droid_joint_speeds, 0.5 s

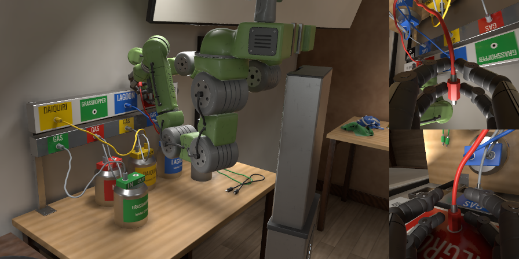R joints 14 75 22 1 11 -120 -53, 663 -470 389, -14 -48 -87, 19 85 -50, 25, tips 18 -20 147, 18 20 146, -18 20 146, -18 -21 147. L joints -30 3 68 85 139 135 29, 520 -99 521, 59 -51 -62, 70 71 8, 3, tips 18 7 147, 18 -12 148, -18 -14 146, -18 14 146. Torso joints 792. Base. Camera -244 1055 767, 40 -87 -28, -90 -43 4

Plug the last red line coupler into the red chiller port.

[0.01, -0.03, 0.05, 0.00, 0.01, -0.01, 0.00, 0.80, 0.000, 0.000, 0.000, 0.000, 0.000, 0.000, 0.000, 0.000, 0.000, 0.000, 0.000, 0.000, 0.00, 0.00, 0.00, 0.00, 0.00, 0.00, 0.00, 1.00, 0.000, 0.000, 0.000, 0.000, 0.000, 0.000, 0.000, 0.000, 0.000, 0.000, 0.000, 0.000, 0.000, 0.000, 0.000, 0.000]
